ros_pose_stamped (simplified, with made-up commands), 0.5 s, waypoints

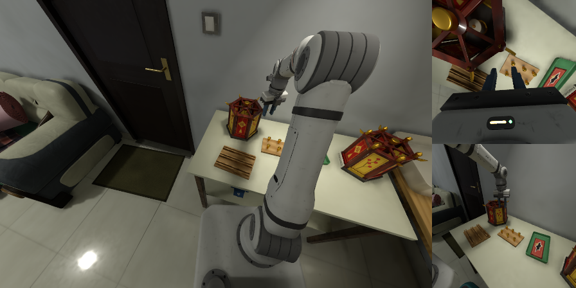R 610 -90 210, 0 0 -100, 31 -95 0, 32. Base. Camera -1 154 706, 62 3 -79, 5 -100 0
pose: {position: {x: 0.6098, y: -0.0902, z: 0.2096}, orientation: {x: -0.988, y: -0.156, z: -0.002, w: 0.001}}
gripper: {position: 0.0316}
base: {forward: 0.0000, left: 0.0000, turn_left: 0.000}

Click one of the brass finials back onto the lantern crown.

pose: {position: {x: 0.5774, y: -0.1400, z: 0.0859}, orientation: {x: -0.986, y: -0.165, z: -0.002, w: 0.000}}
base: {forward: -0.0003, left: 0.0000, turn_left: 0.000}
